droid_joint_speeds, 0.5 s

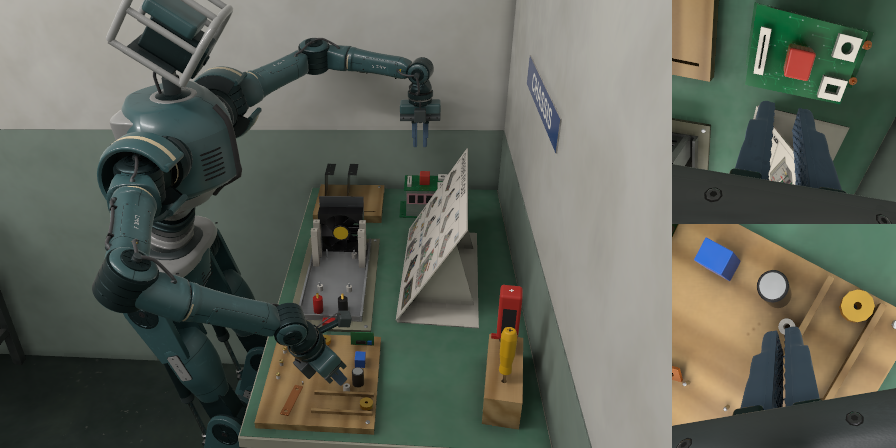R joints 85 70 -118 101 -88 31 -23, 459 -313 47, 32 35 -88, 75 -66 1, 4. L joints 107 61 -114 70 -80 83 -77, 514 478 216, 2 1 -100, 99 12 2, 16. Torso joints 451. Base. Camera 731 -1267 995, -23 83 -51, 97 24 -4

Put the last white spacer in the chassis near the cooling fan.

[-0.06, -0.04, 0.08, -0.13, 0.32, 0.10, -0.50, 0.76, 0.00, 0.00, 0.00, 0.00, 0.00, 0.00, 0.00, 0.85, 0.000, 0.000, 0.000, 0.000]
